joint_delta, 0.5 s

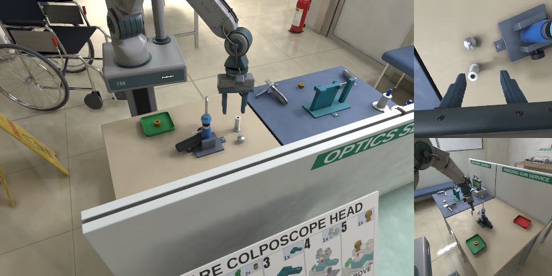R joints -19 36 22 98 -29 45 -113, 532 298 101, 17 -4 -99, -19 -98 0, 52. Torso joints 486. Base. Camera 1160 16 676, -66 20 -72, 28 96 1

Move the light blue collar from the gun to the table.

R475362376677303341636500 B500500500
